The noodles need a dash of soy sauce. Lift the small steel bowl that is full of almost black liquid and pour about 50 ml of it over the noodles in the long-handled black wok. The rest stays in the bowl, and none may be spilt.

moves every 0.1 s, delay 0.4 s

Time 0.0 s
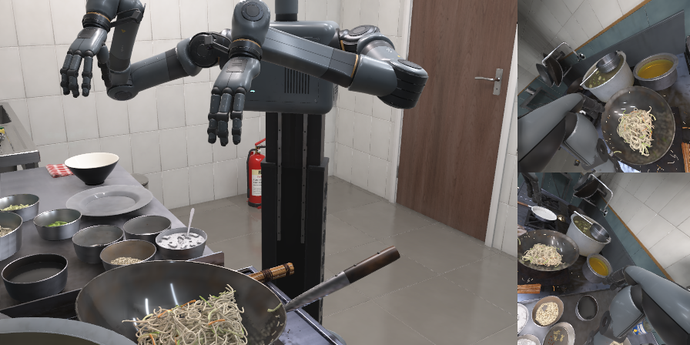C519 R406553553500600500475499403096t517487622i529606624m506607625r482607621e397566643 L486564492500600499526501596096t517513622i529394623m506393625r482393621e577550529

hold
R500500500500501500500t500506502i499494501m500494500r501494500 L501500500
R499501499500502499500t500511502i499489501m500488500r501488500 L503500501
R496503498501506498500t500512501i499489501m500488500r501489500 L508500502
R491505495501512496500t500512500i499488500m500488500r501489500 L516500503
R487508492502518494500t500510500i499488500m500488500r501488500 L525500504
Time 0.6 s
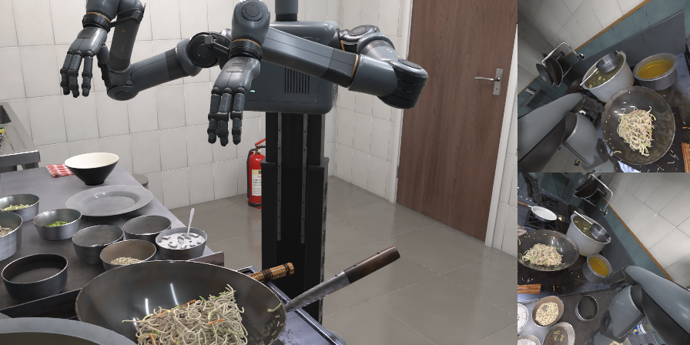C519 R406553553500600499474499403096t517488622i529604624m506605625r482605621e397566643 L486564492500600499526501596096t517513622i529394623m506393625r482393621e577550529

R483511490502524492500t500511500i499489500m500488500r501489500 L532500506
R479514489500528490500t500512500i499489500m500488500r501488500 L538499507
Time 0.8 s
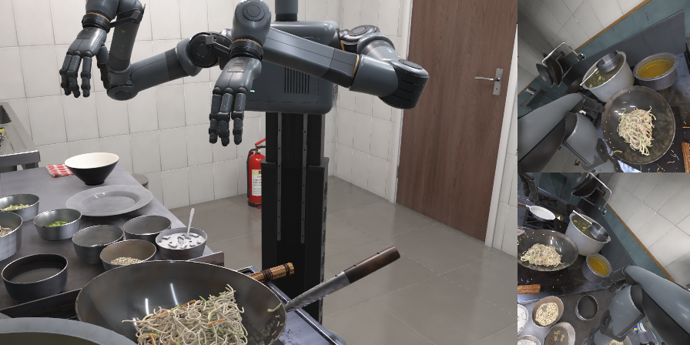C519 R405554553501600500470501405082t517498624i528595625m506596625r483596621e397565643 L487564492500600499526501596096t517513622i529394623m506393625r482393621e579550529

R477517488499530490500t500510500i499489500m500488500r501488500e498495498 L540500508
R477519489499531490500t500509500i500495500m500495500r500495500e497488503 L540500509
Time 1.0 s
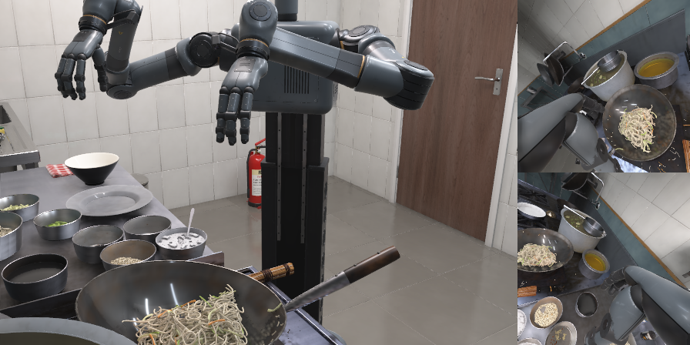C519 R401556550508600501453505412064t517506624i527585625m506587625r484587621e397564643 L494564493500600499526501596096t517513622i529394623m506393625r482393621e584551530

R477520489497531490500t500502500i500496500m500496500r500496500e498490502 L541500509
R477522489496531490500t500503500e500501498 L541499508
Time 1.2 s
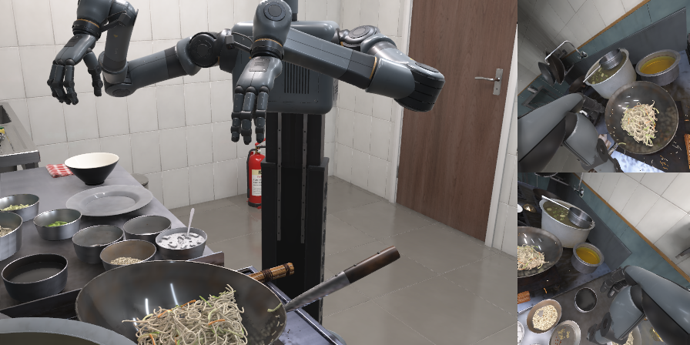C519 R398559548514599500440509421054t517511624i527581625m506581625r484582621e396563642 L501564495500600499526501596096t517513622i529394623m506393625r482393621e591553532

R477524489495531490500t500503499i500496499e501508495 L541500508
R477526489494531491500t501512498i499493499m500496499 L541500507
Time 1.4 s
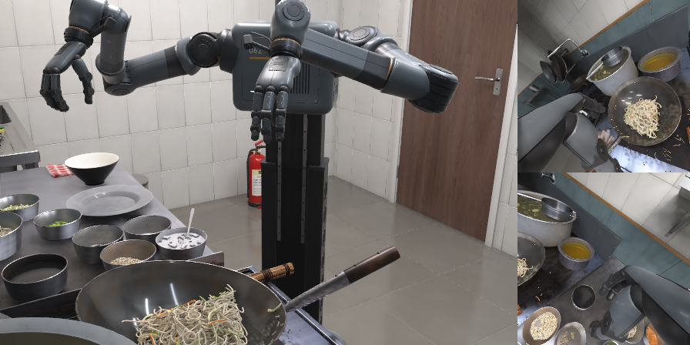C519 R393563545522597495424514437042t517517624i526575625m506575625r485575621e395560642 L510564497500600499526501596096t517513622i529394623m506393625r482393621e599554536

R478529489493530492500t500503500i500499500m500499500 L541500507
R478532489492530493500t499498500i500503500m500501500 L540500508e535490531
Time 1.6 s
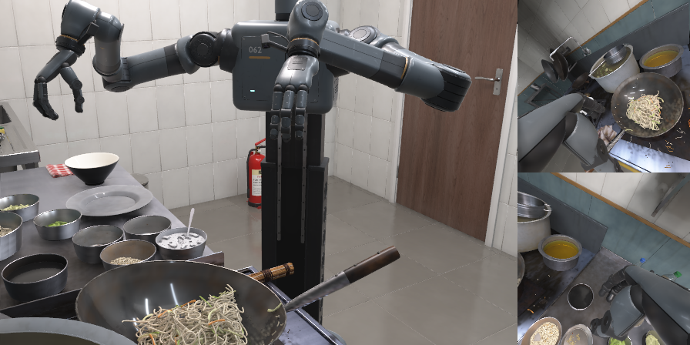C519 R387569542529594484410521461039t517519624i526573625m506574625r485574621e395560642 L521564499499600499526501596096t517513622i529394623m506393625r482393621e608554540

R478534489491531494500t499495501 L538500508
R479537489491530496500i500502500m500501500 L532499507
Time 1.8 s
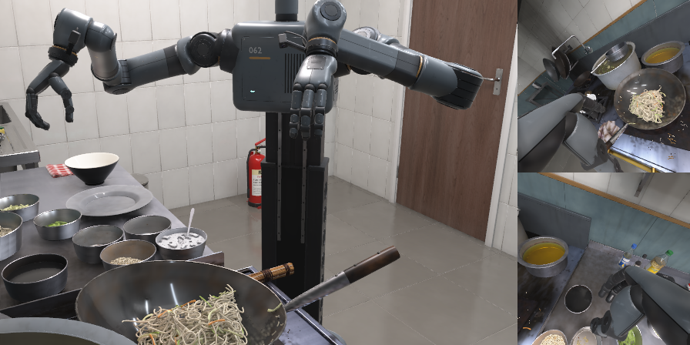C519 R383573539530592476406525477033t517523623i526570624m506573624r485574621e396563640 L528564500500600499526501596096t517513622i529394623m506393625r482393621e616553546

R480541489491529496500 L525500505
R480546489490528497500 L517500502
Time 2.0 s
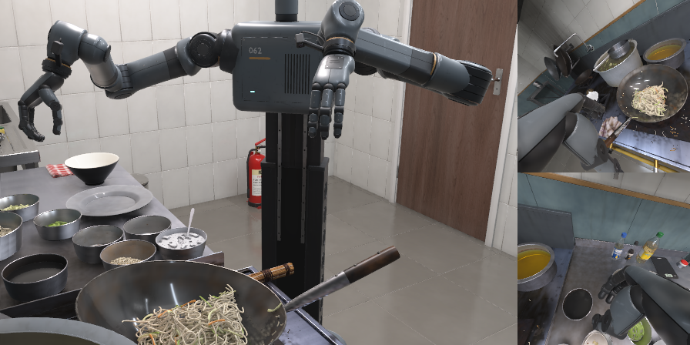C519 R378580536529589464405530497032t517523623i526571624m506572624r485574621e397567639 L537564502500600499526501596096t517513622i529394623m506393625r482393621e624552553

R481551490490527499500 L509500501
R484556491492524499500
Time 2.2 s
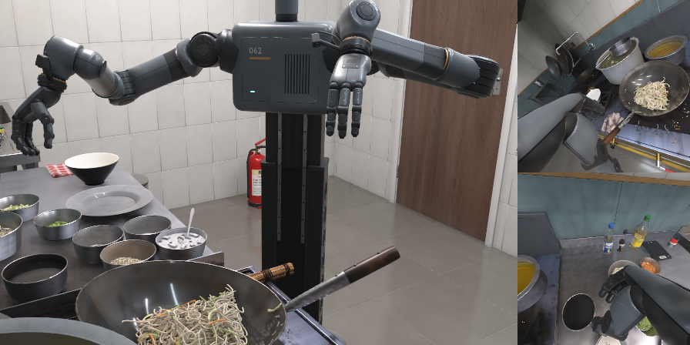C519 R371590532521584449409536522036t517521624i526573624m506573624r485574621e399571637 L546564504500600499526501596096t517513622i529394623m506393625r482393621e630550560

R487559492493520500500
R491556494494515501500
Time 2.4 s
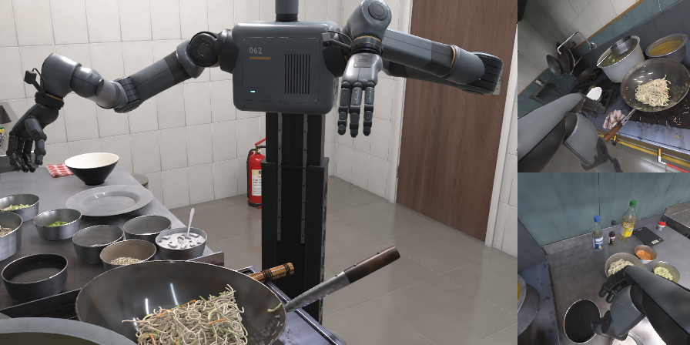C519 R368597530514580442415539534036t517520624i526573624m506573624r485574621e402577635 L548564505500600499526501596096t517513622i529394623m506393625r482393621e633549565

R495550496496509501500
R498540498498504500500 L501500500
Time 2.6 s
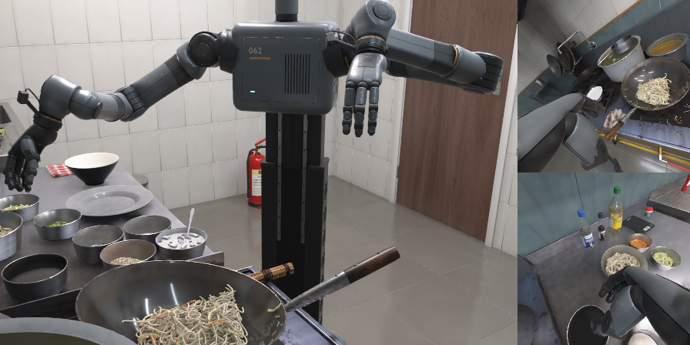C519 R364609528503576435423543547036t517520624i526573624m506573624r485574621e405583633 L549564505500600499526501596096t517513622i529394623m506393625r482393621e634549565

R499529500
R500517500
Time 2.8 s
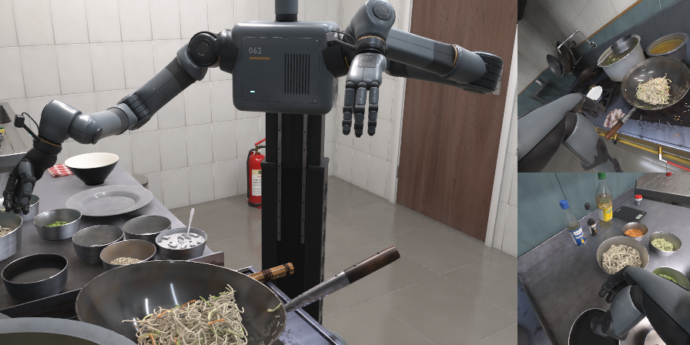C519 R361622526495573432429545554036t517520624i526573624m506573624r485574621e409588631 L549564505500600499526501596096t517513622i529394623m506393625r482393621e634549565

R500509500
hold
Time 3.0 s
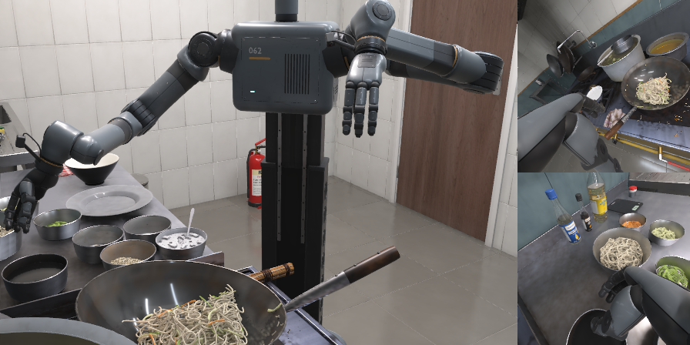C519 R360631525493572431431546555036t517520624i526573624m506573624r485574621e412591630 L549564505500600499526501597096t517513622i529394623m506393625r482393621e634549565

hold
R501500500
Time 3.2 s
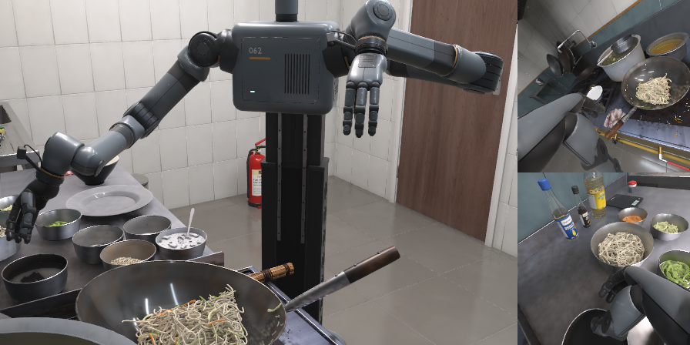C519 R360635525493572431431546555036t517520624i526573624m506573624r485574621e413592629 L549564505500600499526501597096t517513622i529394623m506393625r482393621e634549565

R500502500
R500505500t500501500i500501500r500499500
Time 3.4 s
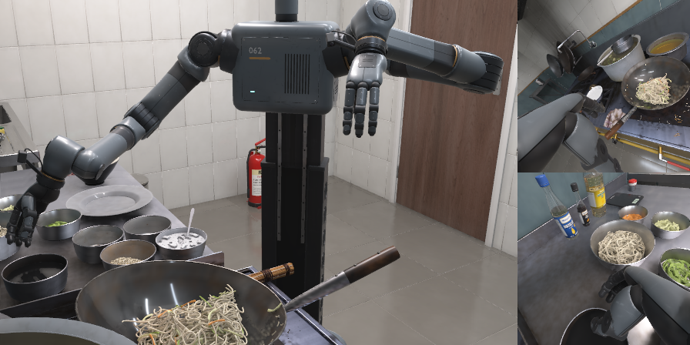C519 R360636525493572431431546555036t517520624i526573624m506573624r485574621e413592629 L549564505500600499526501597096t517513622i529394623m506393625r482393621e634549565

R500512499i500499500m500499500
R500518499t500504500i500498500m500497500r500497500e502501497
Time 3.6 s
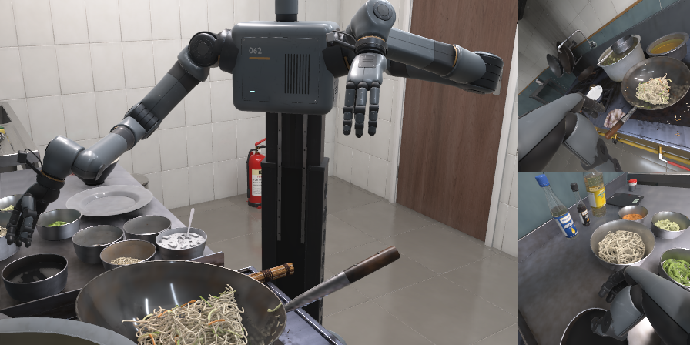C519 R360636525493572431431546555036t517520624i526573624m506573624r485574621e413592629 L549564505500600499526501597096t517513622i529394623m506393625r482393621e634549565

R500522499t500505500i500496500m500495500r500495500e503502497
R500523500t500505500i500496500m500495500r500495500e505504496
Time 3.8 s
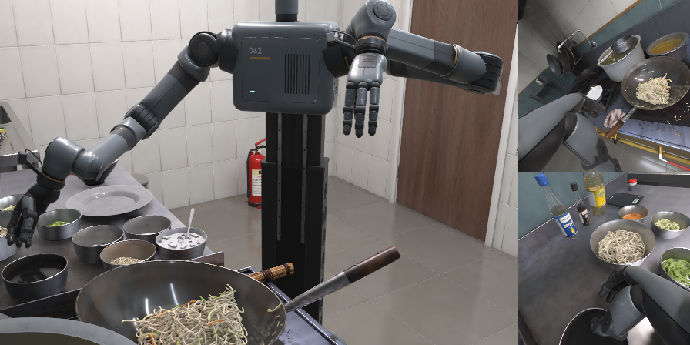C519 R360637525493572431431546555036t517521624i526573624m506573624r485574621e414593629 L549564505500600499526501597096t517513622i529394623m506393625r482393621e634549565

R501522501i500496500m500496500r500496500e505504496
R500517501t500504499i500499500m500499500e504503497
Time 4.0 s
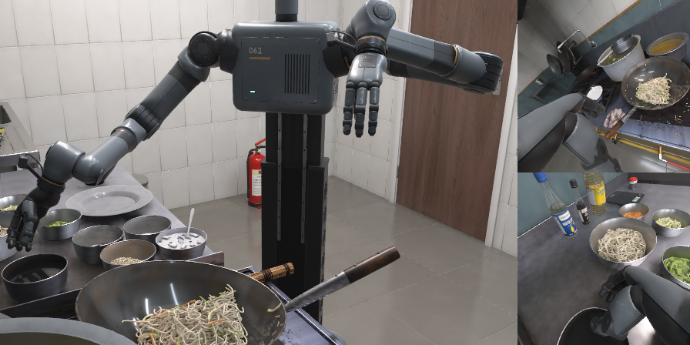C519 R360641525493572431431546555034t517522624i526572624m506572624r485572621e414593628 L549564505500600499526501597096t517513622i529394623m506393625r482393621e634549565

R500514500t501513497i500494499m500497499e503503497
R500509500t500502500i500499500m500499500e502502497
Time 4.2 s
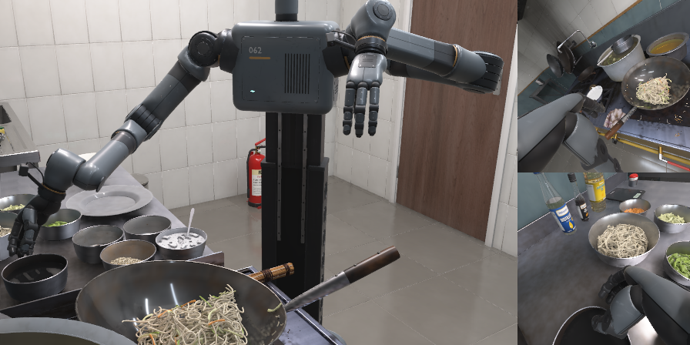C519 R360648525493572431431546555026t517526624i526569624m506568624r486568621e415594628 L549564505500600499526501597096t517513622i529394623m506393625r482393621e634549565

R500505500t501507498i500495499m500497499e501501499
Rt500493501i500501500m500501500
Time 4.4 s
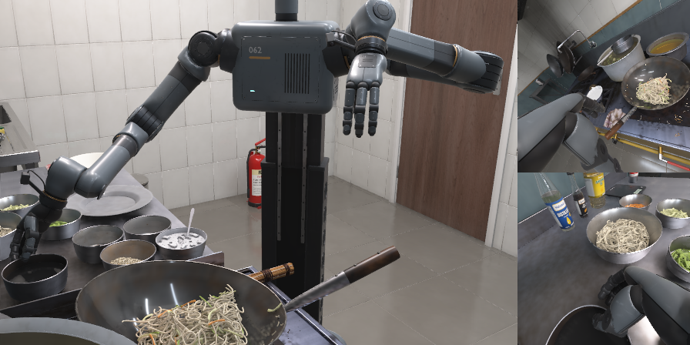C519 R360651525493572431431546555024t517527624i525568624m506567624r486567621e416594627 L549564505500600499526501597096t517513622i529394623m506393625r482393621e634549565

Ri500501501
Rt499495501i500500501m500499501r500497500
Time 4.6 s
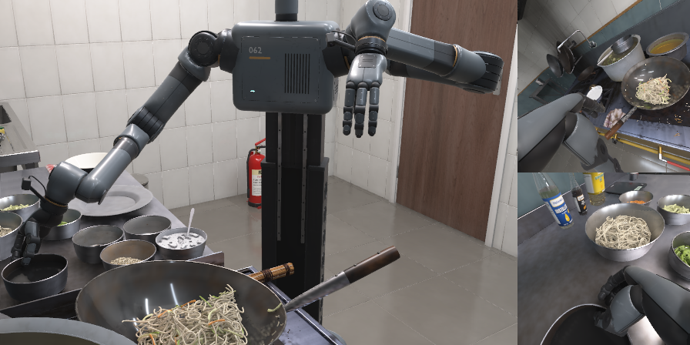C519 R360653525493572431431546555017t517532623i525565624m506566624r486567621e417595626 L549564505500600499526501597096t517513622i529394623m506393625r482393621e634549565

Ri500497501m500496501r500495500
Ri500495500r500494500
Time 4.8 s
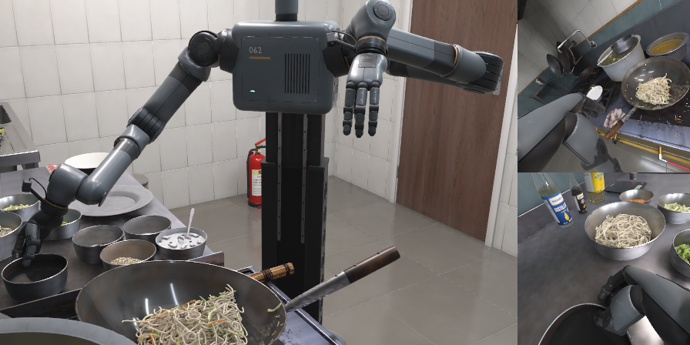C519 R360654524493572431431546555016t517532622i525564624m506565624r486567621e417595626 L549564505500600499526501597096t517513622i529394623m506393625r482393621e634549565

Ri499494500m500495500r501494500
Ri499494499m500494499r501494500
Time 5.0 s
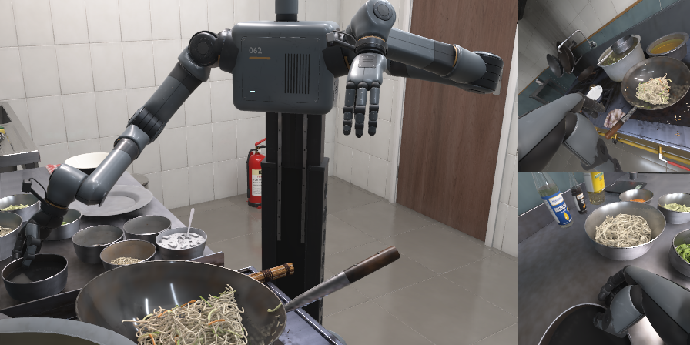C519 R360654525493572431431546555022t517527623i525566625m506566624r486566621e417595626 L549564505500600499526501597096t517513622i529394623m506393625r482393621e634549565

Ri499494500m500494500r501494500
Ri499495500m500495500r501494500
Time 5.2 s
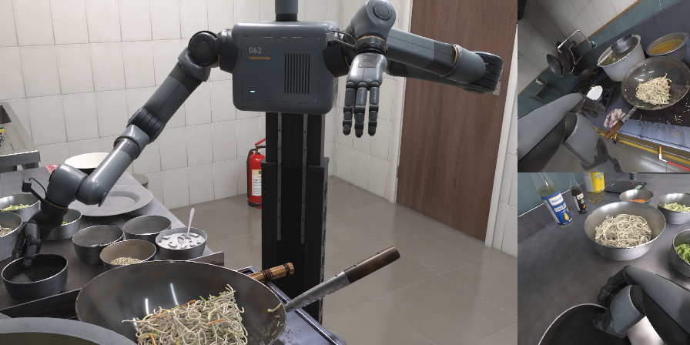C519 R360654525493572431431546555019t516527623i525563625m506563625r486562621e417595626 L549564505500600499526501597096t517513622i529394623m506393625r482393621e634549565

Ri500495500m500495500r500495500
Ri499494500m500495500r500495499
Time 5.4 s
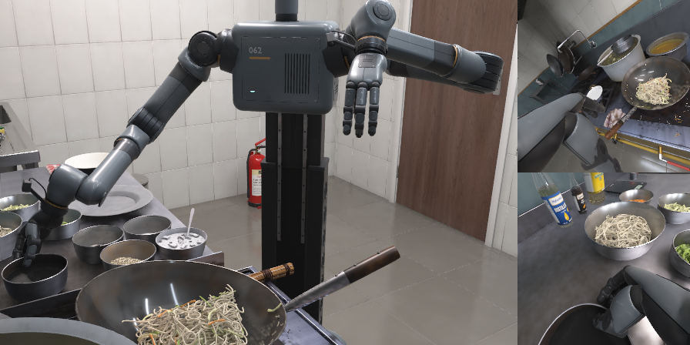C519 R360654525493572431431546555015t516527623i524558625m506558624r487557621e417595626 L549564505500600499526501597096t517513622i529394623m506393625r482393621e634549565

Ri499494499m500495500r500495499
Ri500495499m500497500
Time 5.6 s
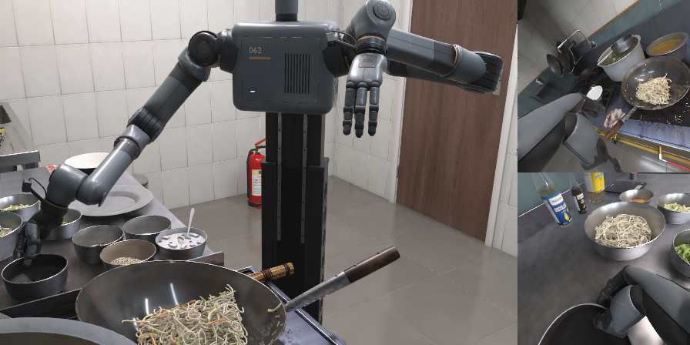C519 R360654525493572431431546555011t516527623i524555625m506555625r487554621e417595626 L549564505500600499526501597096t517513622i529394623m506393625r482393621e634549565

R500500500t501511498i500495498m500497498
Rt502523493i499489495m500494496r500499500
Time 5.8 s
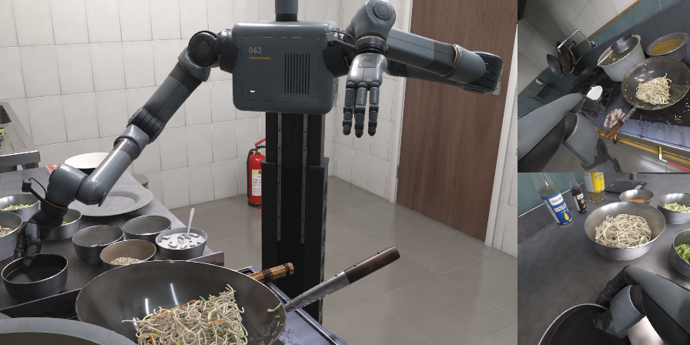C519 R360654525493572431431546555009t516528623i524553625m506553625r487552621e417595626 L549564505500600499526501597096t517513622i529394623m506393625r482393621e634549565

Rt504533487i499483492m500491495
Rt505533485i498481491m500490495
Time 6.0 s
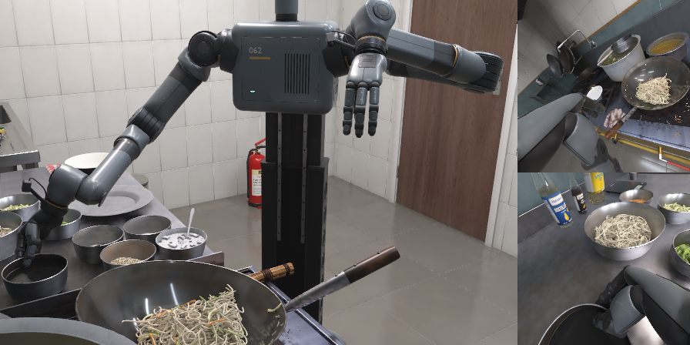C519 R360654525493572431431546555007t516528623i524550625m506552625r487549621e417595626 L549564505500600499526501597096t517513622i529394623m506393625r482393621e634549565

Rr500496498
Rt505533484i498480489m500488494
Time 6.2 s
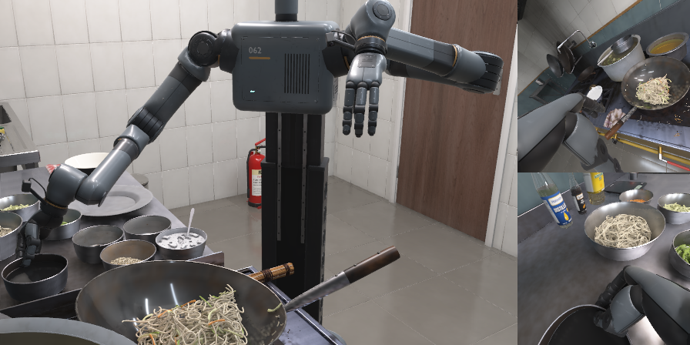C519 R360654525493572431431546555000t517533623i524548624m506551624r487548621e417595626 L549564505500600499526501597096t517513622i529394623m506393625r482393621e634549565

R500499501t505534484m500488494
R501497500m500487494
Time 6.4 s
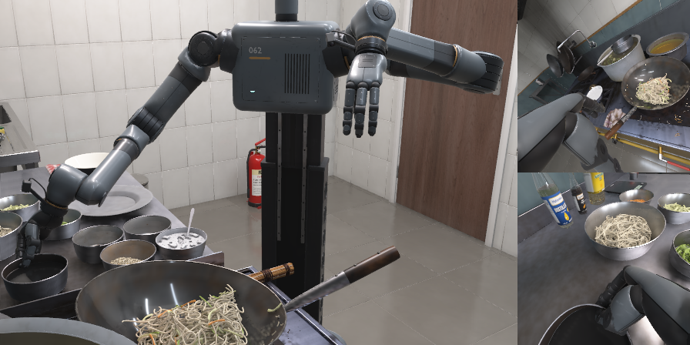C519 R360653525493572431431546555000t516534623i524548624m506551624r487548621e417595626 L549564505500600499526501597096t517513622i529394623m506393625r482393621e634549565

R501493500
R500489500
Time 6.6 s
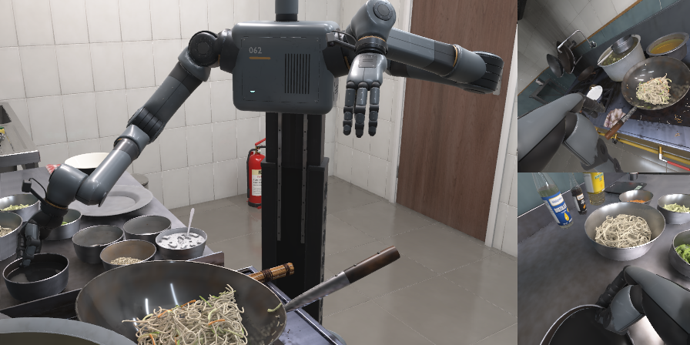C519 R360654525493572431431546556000t516534623i523547624m506550624r487548621e417595626 L549564505500600499526501597096t517513622i529394623m506393625r482393621e634549565

R499486500
R500485500
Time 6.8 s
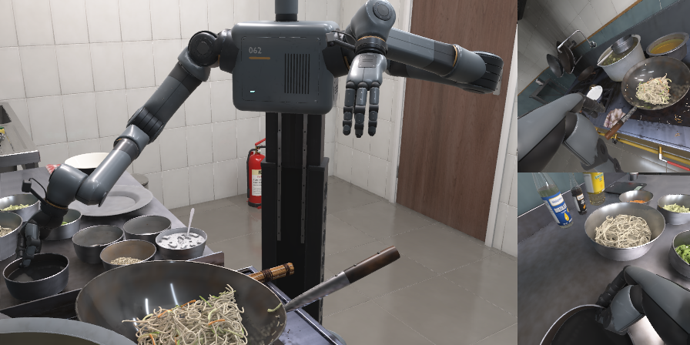C519 R360653525493572431431546556000t516534623i523547624m506550625r487548621e417595626 L549564505500600499526501597096t517513622i529394623m506393625r482393621e634549565

R501487501
R501493501
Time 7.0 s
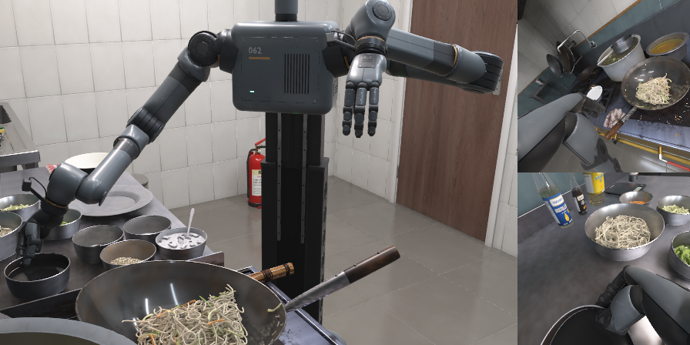C519 R360651525492573432430545556000t515534623i523546623m506551626r487549621e416595627 L549564505500600500526500597096t517513622i529394623m506393625r482393621e634549565

hold
hold
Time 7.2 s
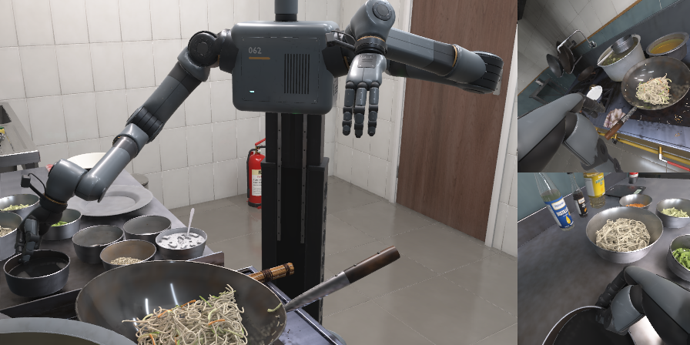C519 R360649525492572431430545556000t515534623i523546623m506551626r487549621e416594627 L549564505500600500526500597096t517513622i529394623m506393625r482393621e634549565

hold
R501497501
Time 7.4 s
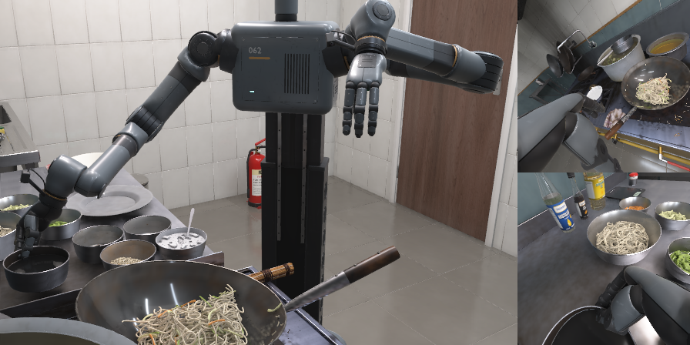C519 R360648525492572431430545556000t515534623i523546623m506551626r487549621e416594627 L549564505500600499526501597096t517513622i529394623m506393625r482393621e634549565

hold
R501497501
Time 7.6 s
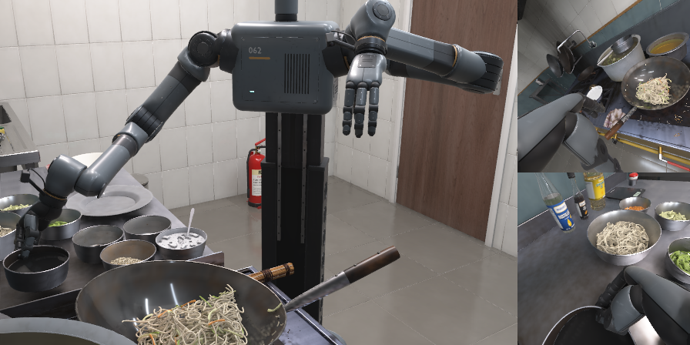C519 R360648525492572431430545556000t515534623i523546623m506551626r487549621e416594627 L549564505500600499526500597096t517513622i529394623m506393625r482393621e634549565

hold
R501498500498500498500
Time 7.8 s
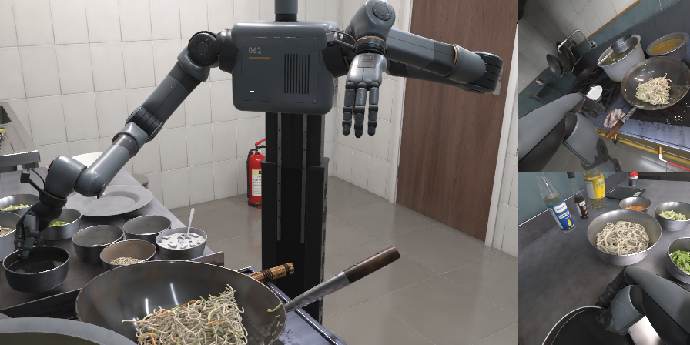C519 R360648525492572431430545556000t515534623i523546623m506551626r487549621e416594627 L549564505500600500526500597096t517513622i529394623m506393625r482393621e634549565

hold
hold
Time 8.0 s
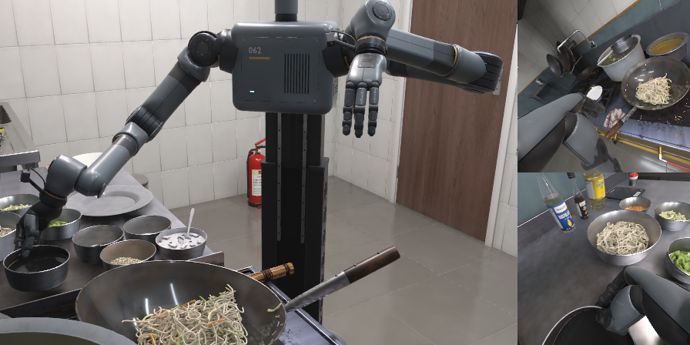C519 R360647525492572431430545556000t515534623i523546623m506551626r487549621e416594627 L549564505500600499526501597096t517513622i529394623m506393625r482393621e634549565

R500497501
R501494501
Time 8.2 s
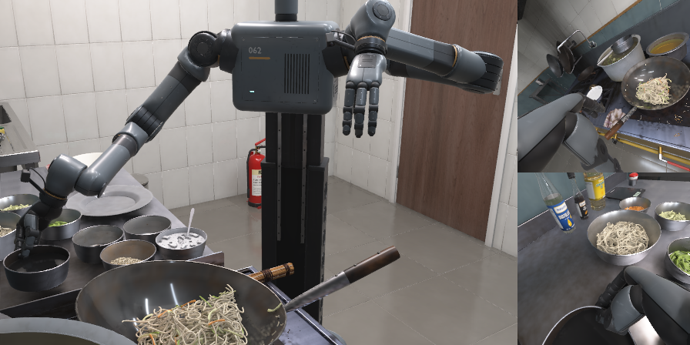C519 R360647524493572431431546555000t515534623i523546623m506551626r487549621e416594628 L549564505500600500526500597096t517513622i529394623m506393625r482393621e634549565

R501489501500501499500
R502483501
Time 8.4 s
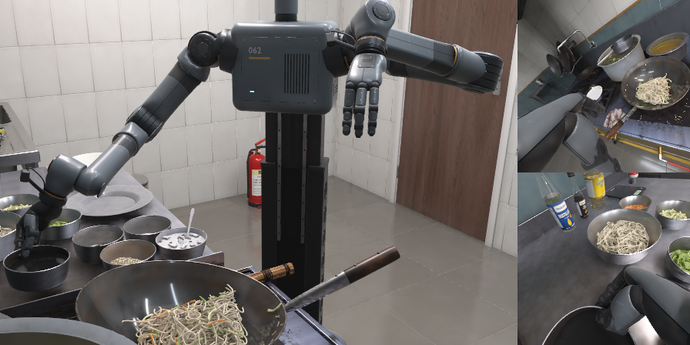C519 R360647524493572431431546555000t515534623i523546623m506551626r487549621e416594628 L549564505500600500526500597096t517513622i529394623m506393625r482393621e634549565

R506475498500502498500
R511469496500503496500e495495496
